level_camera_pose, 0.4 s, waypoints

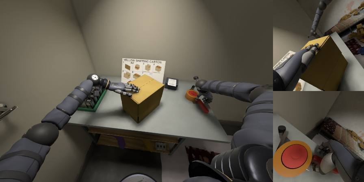R 544 566 534, -1 99 14, 100 0 2, 44, tips 15 17 124, 21 76 125, 4 76 125, -13 77 122, -28 79 109. L -76 441 434, 34 94 4, -93 34 -12, 30, tips 55 -104 74, 27 -143 97, 4 -154 101, -18 -145 98, -40 -125 83. Base. Head -19 41. Camera 1397, 0 66 75, 100 0 0
R636641384499599514600500502044t500500500i500500500m500500500r500500500l500500500 L481610359534594504407534488030t500500500i500500500m500500500r500500500l500500500 B500500500 E500500

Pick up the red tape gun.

R636646384499599514600500502044m500499500l501500501 L481612359530595502406530487015t499500500i500503503m502507508r497503504l500500501
